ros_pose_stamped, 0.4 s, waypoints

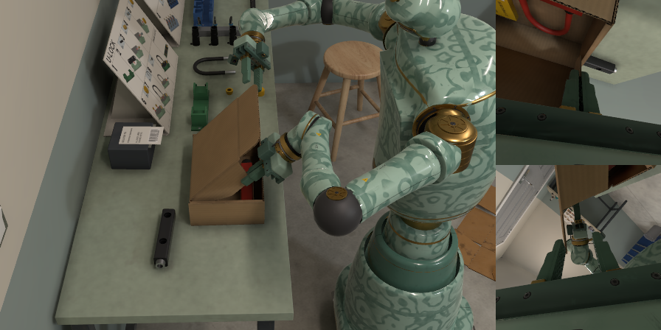R 477 -137 1079, 3 95 -30, -59 -22 -78, 40. L 496 139 994, 72 0 -69, -6 100 -7, 2. Base. Camera 503 1275 2058, -1 -74 -67, -100 2 -1
right_pose: {position: {x: 0.4769, y: -0.1372, z: 1.0786}, orientation: {x: -0.763, y: 0.258, z: 0.173, w: 0.567}}
right_gripper: {position: 0.0396}
left_pose: {position: {x: 0.4963, y: 0.1387, z: 0.9936}, orientation: {x: -0.042, y: 0.919, z: -0.020, w: 0.393}}
left_gripper: {position: 0.0022}
base: {forward: 0.0000, left: 0.0000, turn_left: 0.000}

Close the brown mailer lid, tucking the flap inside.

right_pose: {position: {x: 0.4829, y: -0.1353, z: 1.0926}, orientation: {x: -0.653, y: 0.279, z: 0.277, w: 0.648}}
left_pose: {position: {x: 0.4964, y: 0.1394, z: 0.9914}, orientation: {x: -0.043, y: 0.921, z: -0.024, w: 0.386}}
left_gripper: {position: 0.0000}
base: {forward: -0.0001, left: -0.0003, turn_left: 0.001}
